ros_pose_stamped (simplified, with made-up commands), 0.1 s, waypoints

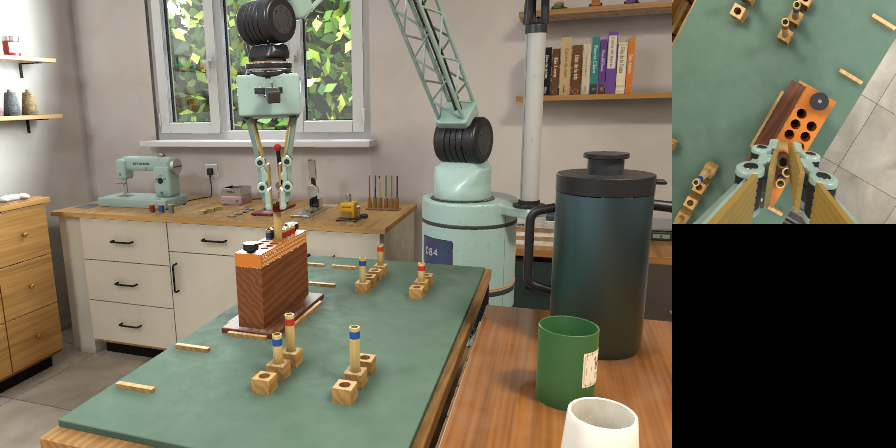R 804 232 267, -1 0 -100, 85 -53 -1, 14. Base. Camera 1356 1271 453, -54 -81 -20, -83 56 -3
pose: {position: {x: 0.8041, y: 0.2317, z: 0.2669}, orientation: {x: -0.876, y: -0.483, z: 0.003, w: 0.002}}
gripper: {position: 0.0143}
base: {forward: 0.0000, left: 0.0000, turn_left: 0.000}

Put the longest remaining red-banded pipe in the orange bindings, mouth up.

pose: {position: {x: 0.8046, y: 0.2317, z: 0.2098}, orientation: {x: -0.876, y: -0.482, z: 0.001, w: 0.001}}
gripper: {position: 0.0076}
base: {forward: 0.0001, left: -0.0001, turn_left: 0.000}
